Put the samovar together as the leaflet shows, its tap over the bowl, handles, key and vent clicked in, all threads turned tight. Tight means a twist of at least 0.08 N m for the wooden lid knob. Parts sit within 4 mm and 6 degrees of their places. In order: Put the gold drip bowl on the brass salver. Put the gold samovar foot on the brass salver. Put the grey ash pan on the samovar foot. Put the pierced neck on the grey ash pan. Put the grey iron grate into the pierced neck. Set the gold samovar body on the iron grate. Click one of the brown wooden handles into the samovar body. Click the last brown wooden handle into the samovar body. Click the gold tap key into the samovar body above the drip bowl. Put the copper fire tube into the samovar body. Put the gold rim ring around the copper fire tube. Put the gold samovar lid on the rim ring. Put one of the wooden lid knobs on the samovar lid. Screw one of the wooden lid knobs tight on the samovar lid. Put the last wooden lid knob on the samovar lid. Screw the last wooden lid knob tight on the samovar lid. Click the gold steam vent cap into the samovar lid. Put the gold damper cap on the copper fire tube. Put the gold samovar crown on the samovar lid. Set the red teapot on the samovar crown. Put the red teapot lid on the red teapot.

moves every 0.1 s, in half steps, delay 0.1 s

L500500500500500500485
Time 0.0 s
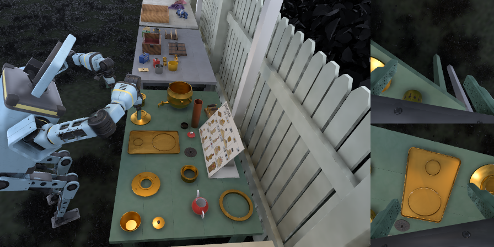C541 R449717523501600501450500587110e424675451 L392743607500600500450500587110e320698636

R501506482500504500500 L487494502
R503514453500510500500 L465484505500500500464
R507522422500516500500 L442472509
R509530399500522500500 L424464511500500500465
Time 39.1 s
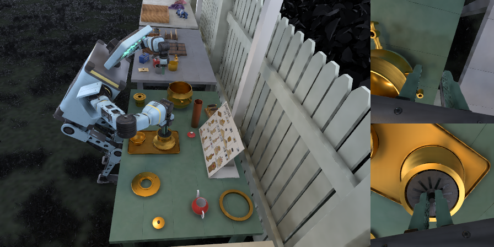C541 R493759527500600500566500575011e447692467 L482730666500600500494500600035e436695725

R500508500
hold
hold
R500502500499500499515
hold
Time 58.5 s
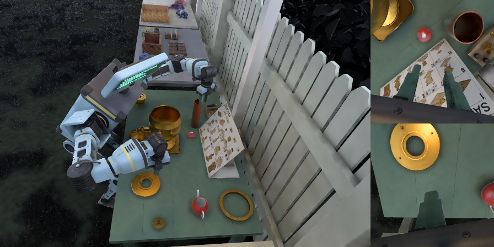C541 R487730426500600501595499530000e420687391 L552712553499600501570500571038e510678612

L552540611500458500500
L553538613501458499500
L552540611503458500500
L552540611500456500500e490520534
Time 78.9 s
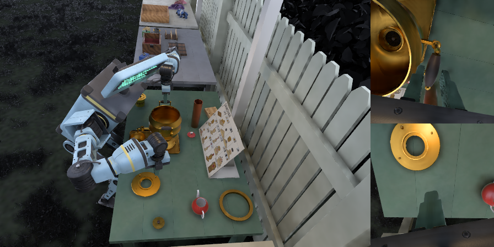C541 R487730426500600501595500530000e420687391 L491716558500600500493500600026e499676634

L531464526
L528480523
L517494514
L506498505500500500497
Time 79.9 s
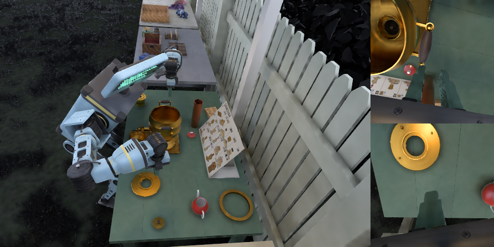C541 R487730426500600501595500530000e420687391 L497709563500600500493500600023e496676638

R499468501e514524497 L499468501e519506485
R500456500e514516500 L499456499e521500484
R500456500499500499500e513502501 L500456500e514490485
R500466500e509496503 L500466500e508486491
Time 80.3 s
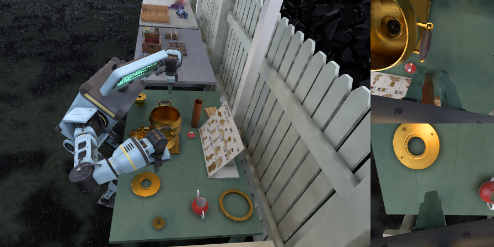C541 R487723426500600501595499530000e422690390 L497703564500600501493499600023e499676635

R500466500500500500500e509492503 L500466500e508484491
R500460500e509488505 L500460500e508482488
R501462499e509488505 L501462499e505480491
R501470499e509494505 L501470499e505484491
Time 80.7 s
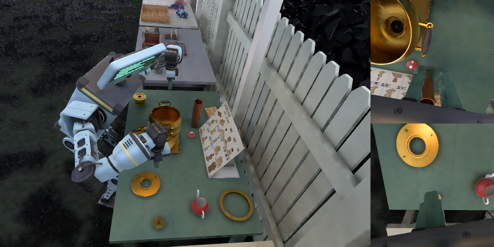C541 R487714426501600501595499530000e424689391 L497694564500600501494499600023e501673633

R500476500e509498505 L501476501e505488494
Re506502505 L501486501e501490499
R500500500501500501500
R500502500
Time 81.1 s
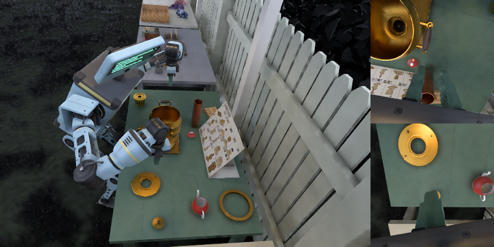C541 R487709426501600500595499530000e426688392 L497689564500600501494499600023e502669632

hold
hold
L526514508499510501500e491502516
L554530518499520501500e481504532
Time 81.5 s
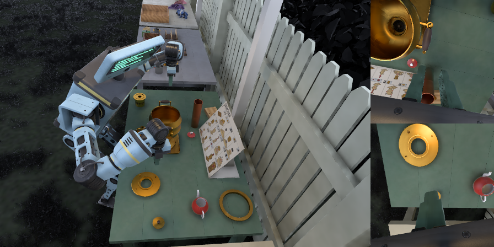C541 R487710426500600501595499530000e426688392 L497689564500600501494499600023e502669632

L577542529500528500500e474498539
L592548531500534500500e474494536
L599552532499536499500e484510526
L602554535499538499500e496526513
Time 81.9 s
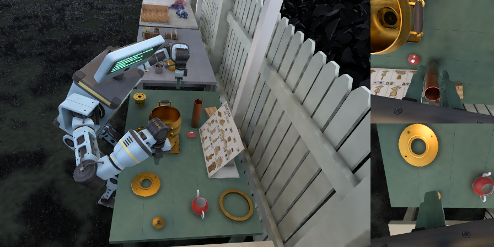C541 R487709426500600501595499530000e426688392 L513698569499600500514500599023e497669640

L603556536499538499500e503532506
L602558535500538497500e507530498
L602556535501538499500e511524488
L603556533501538499500e514520483
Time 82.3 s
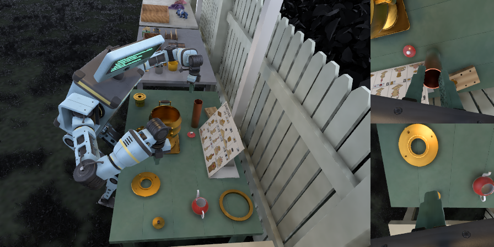C541 R487709426500600501595499530000e426687392 L535710576499600500541501591023e497676641

L603554533500538497500
L600554533500540497500
L596558532499556499500
L593560529499568499500
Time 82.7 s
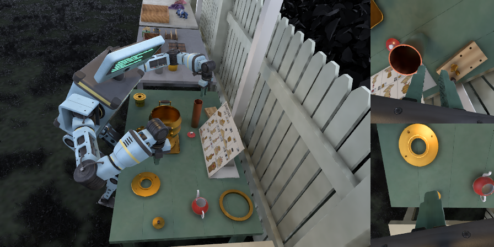C541 R487709426500600501595499530000e426688392 L557722584499600500566501575023e501680636

L587568527500554497500
L581580524501536499500
L566594520501526499500
L547600514500522497500
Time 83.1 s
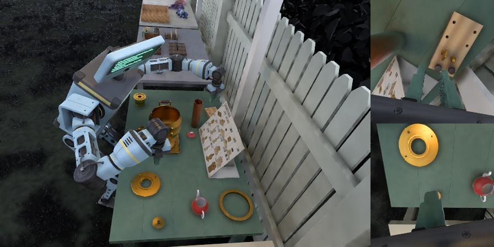C541 R487709426500600501595499530000e426688392 L576737590498600500590502544023e507686624

L526584508500518497500
L510560501500514497500
L504532498
hold
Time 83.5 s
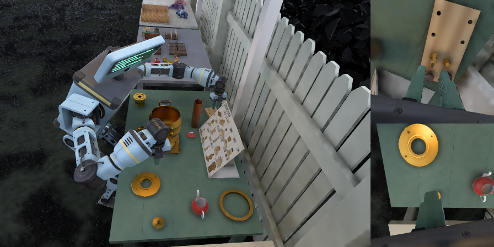C541 R487709426500600501595499530000e426688392 L583755593499600500595501530023e510694617

L501500499500500500500
hold
hold
L501522499
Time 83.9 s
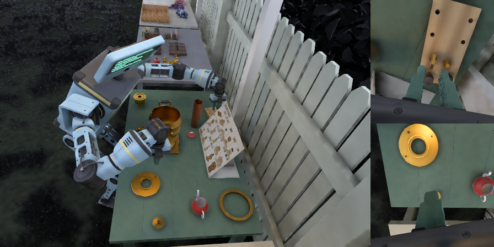C541 R487709426500600501595499530000e426688392 L583756593499600500595501530023e510695616

L501542499
L501548499
L501542501
L500534500
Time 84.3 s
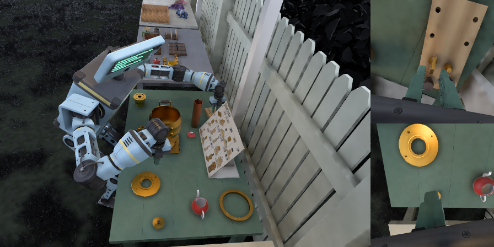C541 R487709426500600501595499530000e426688392 L583763592499600500595501530023e510698614

L500526500
L500512500
L500504500
hold
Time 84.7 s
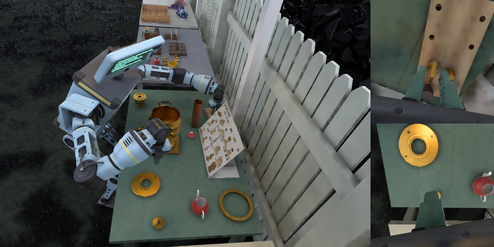C541 R487709426500600501595499530000e426688392 L583769592499600500595501530023e510701612

hold
L500500500501498499477
hold
L500500500500500500500
hold
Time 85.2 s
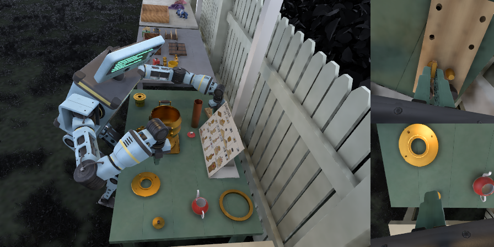C541 R487709426500600501595499530000e426688392 L583769592500600501595500531006e510701613

L500484500
L500456500
L488434507499502501500e491462538
L462426517
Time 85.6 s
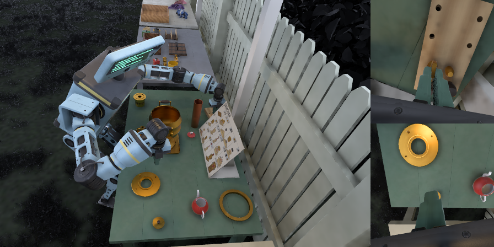C541 R487709426500600501595499530000e426688392 L583765592500600500595500530006e510699614

L440436529
L422456539
L408476543
L395490536
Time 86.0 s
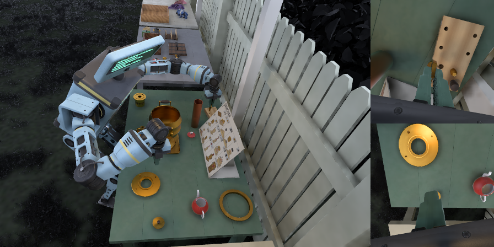C541 R487709426500600501595499530000e426688392 L572751598500600500596500530006e503693633

L388494524e429490587
L384496498e439486569
L386496473
L392496448
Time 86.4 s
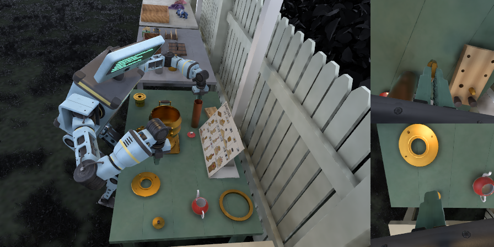C541 R487709426500600501595499530000e426688392 L548750603500600500596500530006e488691652

L403496434
L413498426
L424498423
L440498435
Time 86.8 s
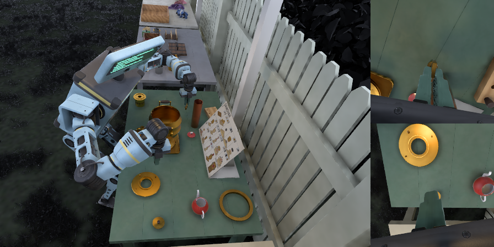C541 R487709426500600501595499530000e426688392 L526749590499600500595501530006e484691655

L459500456500500500500
L479500478
L494500492
hold
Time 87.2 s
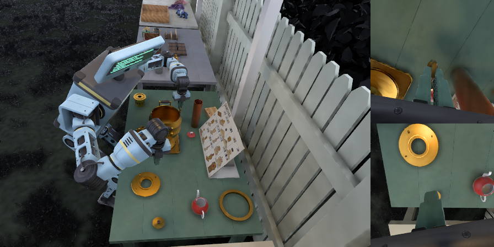C541 R487709426500600501595499530000e426688392 L517748580500600500595500530006e488692652

hold
L500500500
B500497506
B500492517
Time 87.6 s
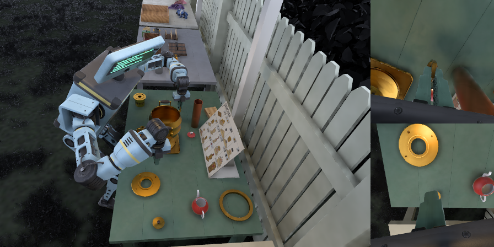C541 R487709426500600501595499530000e426688392 L517748580499600500595501530006e488692652

B500486529
B500481540
B501476550
B501472558
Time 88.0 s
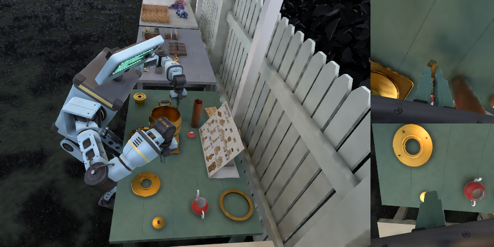C541 R496709429500600501592499540000e436688390 L510748585499600500592501539006e477692654

B501469565
B501466570
B502465573
B502465574
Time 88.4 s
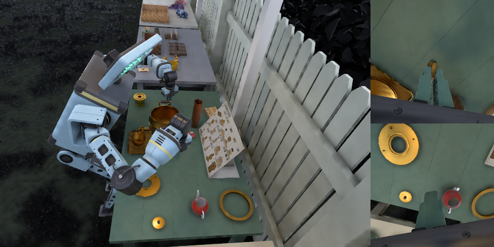C541 R513709438500600501582500558000e461688388 L495748594500600499582501557006e450692654

B502466573
B502467570
B501469565
B501472558
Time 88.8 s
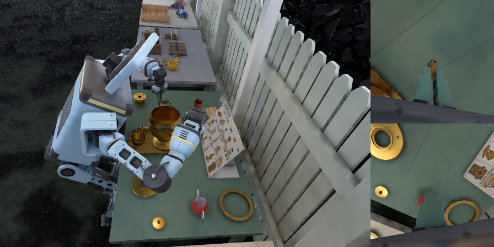C541 R529709451500600501567500574000e490688391 L477748599500600499568501574006e419692648

B501476550
B500481540
B500486530
B500492518
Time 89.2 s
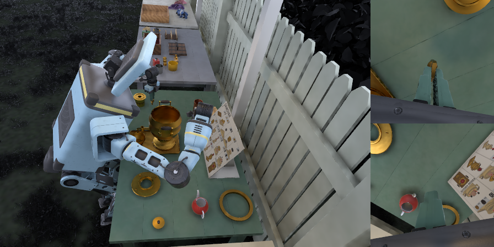C541 R538710461499600501556500583000e509688397 L465748600500600499556501583006e399692640

hold
hold
hold
hold
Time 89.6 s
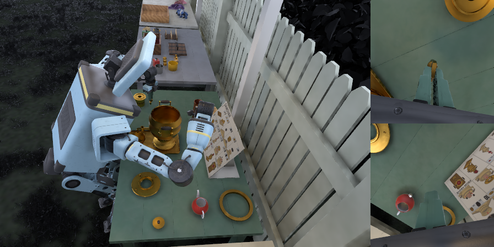C541 R538709463499600501554499584000e513688399 L463748601500600499555501584006e395692638

hold
R487502523500518500500e506486511 L498490468500510500500
R472504550500538500500e512474522 L494478434500520500500
R461506573499556499500e518460536 L493468408500530500500
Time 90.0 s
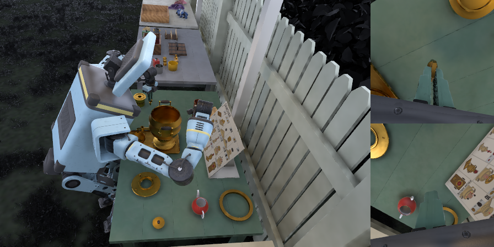C541 R536710467500600501562499579000e513687399 L463747596500600499559501581006e396692638

R455508586499568499500e521448550 L492462391500536500500
R449510595500572500500e523452563 L492458380500536500500
R449510595500574500500e525470573 L490458379499536501500
R448510594500574500500 L490462381499538501500
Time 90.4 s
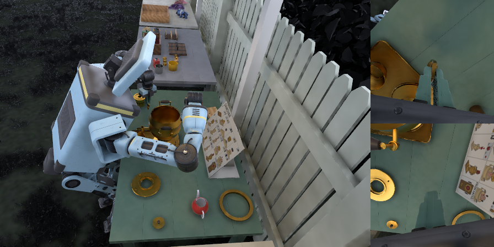C541 R526711486500600500592500539000e518678410 L461738572500600500578500563006e412690635

R448512597500576500500 L490462381499540501500
R451510594501572499500 L490460381500550500500
R455508584501566499500 L490462381500560500500
R465506563501552501500 L490474381499550501500
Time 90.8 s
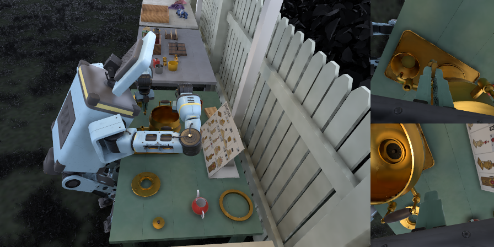C541 R515714507500600499599500485000e523675430 L459730546500600501595500532006e438686623

R476504543501536501500e500488541 L491488387499534501500e590480406
R489502520500518500500 L493508420497520500500
L497526453499514499500
L499522483
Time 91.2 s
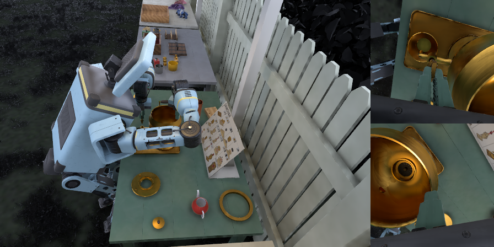C541 R511715514500600499593500463000e523672440 L457729525499600500600501508006e457682603

hold
L500500500
hold
R500502500 L500502500
R500508500 L501510501499500501500
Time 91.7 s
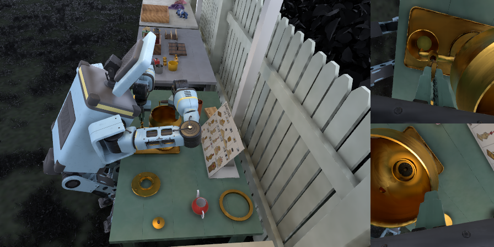C541 R511715515500600500593500463000e523672440 L457731524500600500600500506006e459684601

R500514500 L501518501
R500516500 L501520501
R500516500 L500516500
R499516501 L500508500
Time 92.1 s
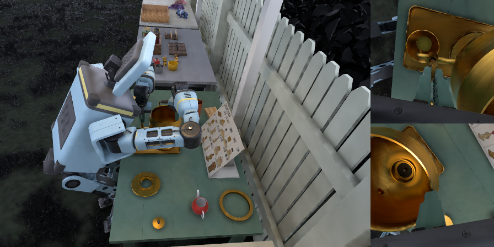C541 R511717515500600500593500463000e523674440 L457735524499600500600501506006e459686602

R499514501
R499510501
hold
hold
L500506500
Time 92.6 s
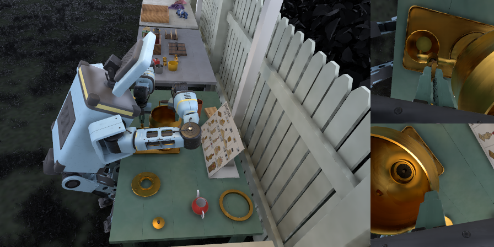C541 R511719515500600500593500463000e523675440 L457735524499600500600501506006e459687602

L500514500
L500516500
L500518500
L500520500
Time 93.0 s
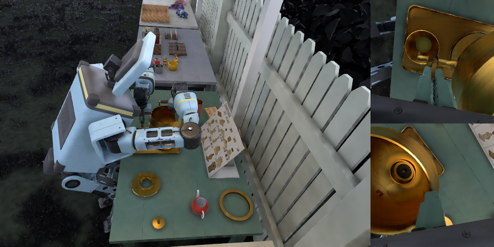C541 R511719515500600500593500463000e523675440 L457738524499600500600501506006e459688602

L500518500
L500522500
L500524500
L500518500
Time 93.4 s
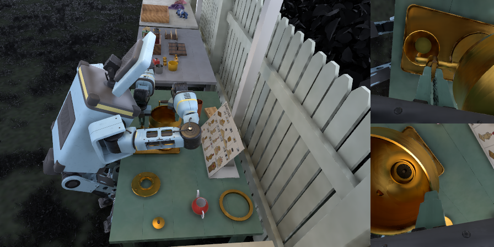C541 R511718515500600500593500463000e523675440 L457740524499600500600501506006e459690602

L501516501
L501508501
L501502501
hold
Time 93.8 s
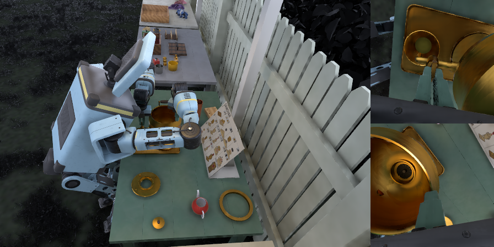C541 R511719515500600500593500463000e523675440 L457740524499600500600501506006e459690602

L500502500
hold
hold
L500504500500500500512
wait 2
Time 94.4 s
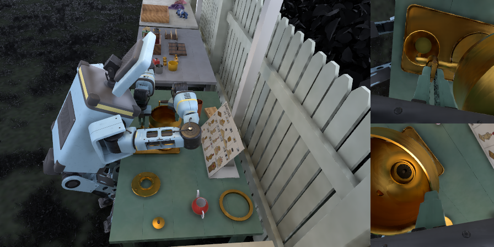C541 R511719515500600500593500463000e523675440 L457740524499600500600501506016e459690602

hold
R503494494 L501482501
R509464487500500500500 L502448504
R526456467 L508424524
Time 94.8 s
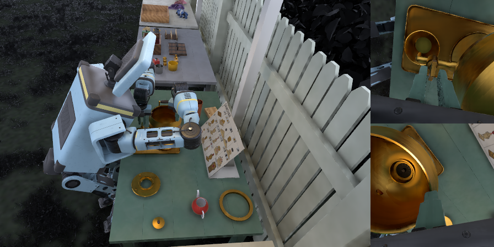C541 R512717514500600500593500463000e523675439 L457737524499600500600501506018e459689602

R547486435 L513418559
R561524415500500500512 L520426587497494500511
R565546410e487526406 L526442604490484499500
R564554412500500500516 L529456615487478499514
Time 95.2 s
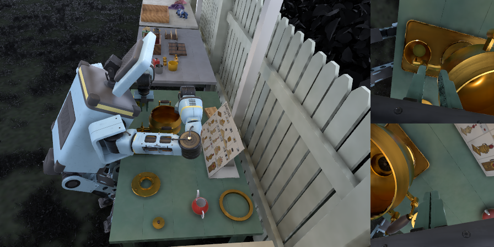C541 R522717499501600501593500463007e522675426 L461720538500600498600501510028e450681612

R561556417 L528464617490480499500
R561560417500500500505 L529466615493484499507
R562558416 L534466616493484499500
R564558414500500500505 L545466610491482497508e430496531
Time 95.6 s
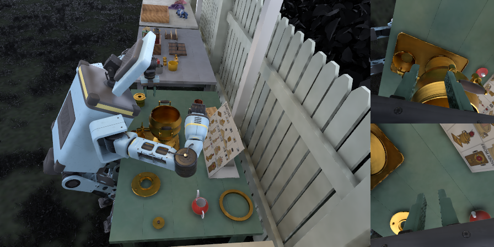C541 R536729480500600501593500463021e517682408 L467712564502599489597501524043e427682629

R562558416 L560462600493482496500
R561560415499500499505 L582458582491482495508
R562560413 L604458556490480496500
R562558416500500500505 L615460526493480496507
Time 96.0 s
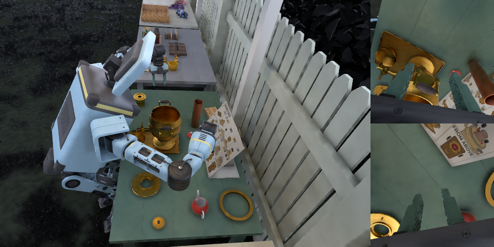C541 R550742461501600500593499463031e511688396 L482703584506598482593501537059e418681633

R562558416e482510475 L623462500494482495500e583474458
R562558416500500500505e487508482 L627464482494484495506e587468445
R562556416 L626466473494484495500e588466435
R560558419500500497505 L628472469493480493513
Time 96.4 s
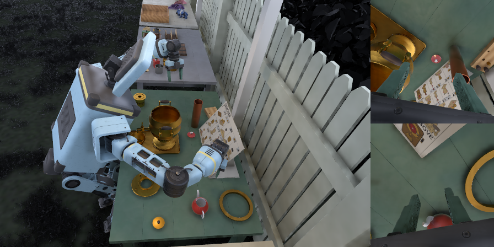C541 R563755442500600500593500463041e508691390 L509695584511597477587501549072e435676624

R558556420 L630484466490474490500
R550546432 L622512466490478490500
R538534451500500500500 L607552471496488493500
R523522472 L581588477
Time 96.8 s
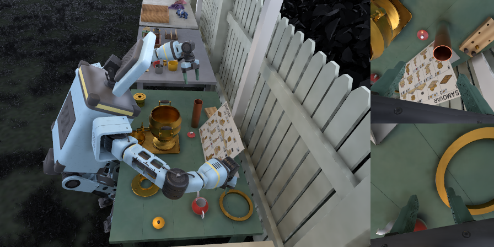C541 R575766425501600500593499463046e507695391 L535694578520594473579501562085e452672608

R510508490 L552608486
L528606491e511550494
L510582493e499536507
R499500501 L503548494e496524507
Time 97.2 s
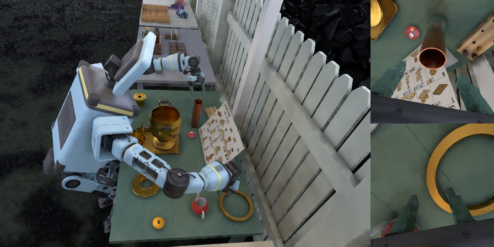C541 R577768423501600500593499464046e508696392 L545716576521594473578501562085e459681601

L500520497
hold
hold
L501500499
hold
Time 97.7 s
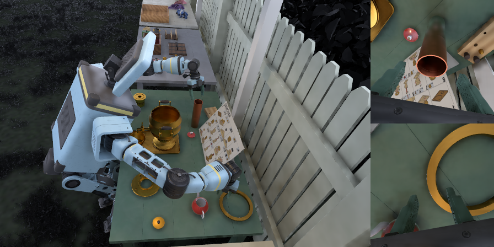C541 R577768423501600500593499463046e508696392 L545720576521594473578500562085e458685603

hold
L511520485
L522542474
L518558478
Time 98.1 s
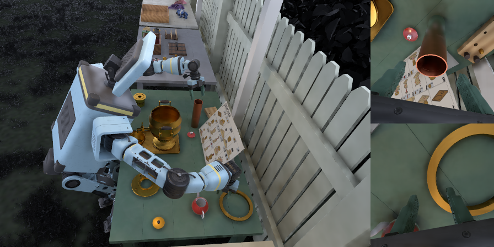C541 R577768423501600500593499464046e508696392 L546722575521594473578500562085e459685601

L507560493
L500552500
L499534501
L500516500
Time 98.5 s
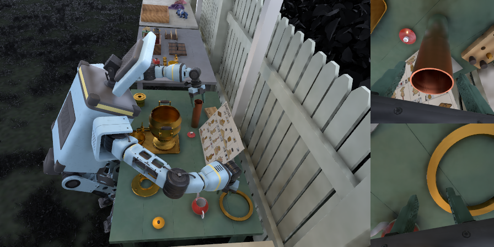C541 R577768423501600500593499464046e508696392 L548734572521594473578500562085e460692599

hold
hold
hold
L500500500500500500460
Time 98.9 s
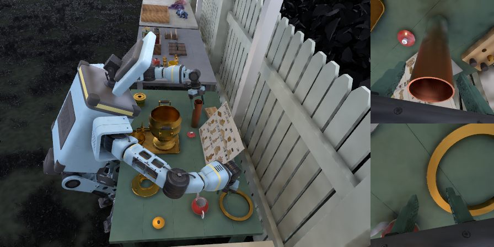C541 R577768423501600500593499463046e508696392 L548736572521594473578500562085e460693599

L500500500500500500460
L500500500500500500460
L500500500500500500460
L500500500500500500490
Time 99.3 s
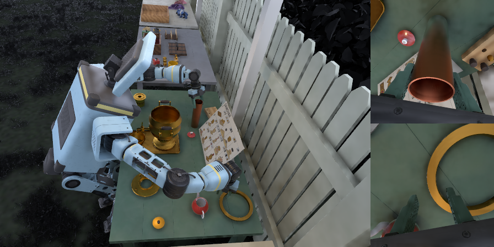C541 R577768423501600500593499463046e508696392 L548736572521594473578500562059e460693599

L500500500500500500490
L500482500500502500490
L500448500500506500500
L498410496500510500500
L494382495500514500500e508434483
L490368490499518499500e509422478
